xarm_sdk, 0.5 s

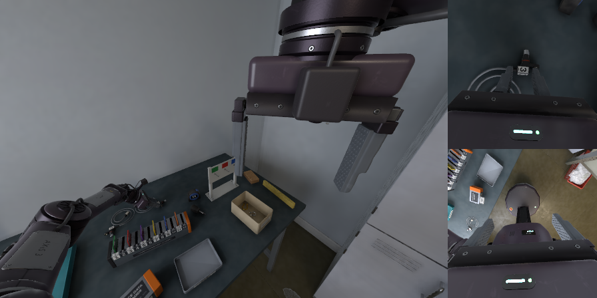R 308 -16 586, -1 0 -100, 0 -100 0, 110. L 626 541 22, 51 -34 -79, -55 -83 1, 35. Base. Camera 144 25 699, 85 21 -48, 25 -97 0
right.set_servo_cartesian([307.5, -15.9, 585.7, 179.7, 0.4, 0.0])
right.set_gripper_position(850)
left.set_servo_cartesian([625.5, 541.4, 22.4, 179.6, -38.1, -33.3])
left.set_gripper_position(270)
base.move(0.0, 0.0, 0.0)

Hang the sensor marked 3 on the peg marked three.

right.set_servo_cartesian([307.4, -15.9, 585.7, 179.7, 0.4, 0.0])
left.set_servo_cartesian([624.6, 541.6, 22.6, 179.5, -38.1, -33.3])
left.set_gripper_position(0)
